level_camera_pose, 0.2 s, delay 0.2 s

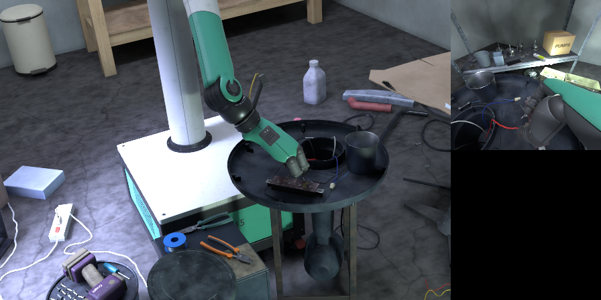R 85 800 1253, 27 87 42, 58 19 -79, 16, tips 21 33 153, 23 84 155, 9 54 93. Camera 1303, -5 51 86, 99 11 0
R521700563527587542558519421016t500500500i500500500m500500500

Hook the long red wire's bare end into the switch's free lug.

R521697563527587541558519421016
